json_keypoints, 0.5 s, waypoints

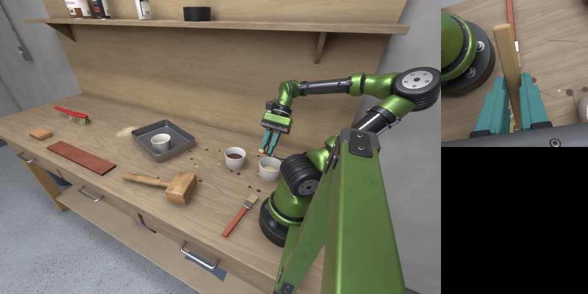R 122 -130 177, 7 60 -80, 99 -11 0, 17. Camera 20 422 564, 38 -73 -57, -89 -46 0
{"arm": {"points": [113.6, -201.5, 272.5, 103.7, -127.8, 176.6, 140.4, -131.9, 176.8]}}

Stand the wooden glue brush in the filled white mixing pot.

{"arm": {"points": [108.9, -214.4, 260.1, 105.8, -137.0, 167.9, 125.7, -138.7, 168.0]}}
